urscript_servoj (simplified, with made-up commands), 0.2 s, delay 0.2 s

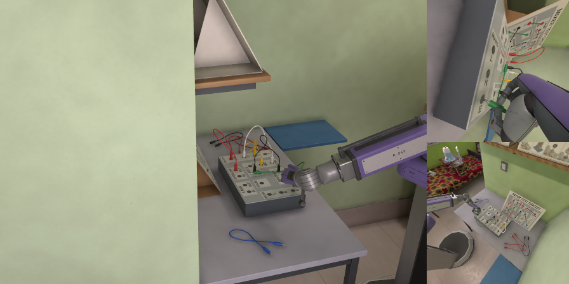R joints 30 69 27 -64 -78 42, 356 -389 898, -75 -27 -60, 34 -94 0, 0, tips 17 39 104, 19 57 104, 7 33 70, -8 29 65, -17 31 57. Torso joints 714. Base. Camera 1577 698 1928, -53 -71 -47, -80 60 0
servoj([0.5173, 1.2006, 0.027, -1.1137, -1.3595, 0.7350])
rq_move(255)
set_thumb([0.017, 0.039, 0.104])
set_index([0.019, 0.057, 0.104])
set_middle([0.007, 0.033, 0.070])
set_ring([-0.008, 0.029, 0.065])
set_little([-0.017, 0.031, 0.057])
set_torso([0.714])
set_base([0.000, 0.000, 0.0000])

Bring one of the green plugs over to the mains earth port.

servoj([0.5003, 1.2007, 0.034, -1.1065, -1.3734, 0.7392])
rq_move(254)
set_thumb([0.020, 0.058, 0.086])
set_index([0.022, 0.042, 0.095])
set_ring([-0.008, 0.029, 0.063])
set_little([-0.016, 0.031, 0.058])
set_base([0.000, 0.000, 0.0001])
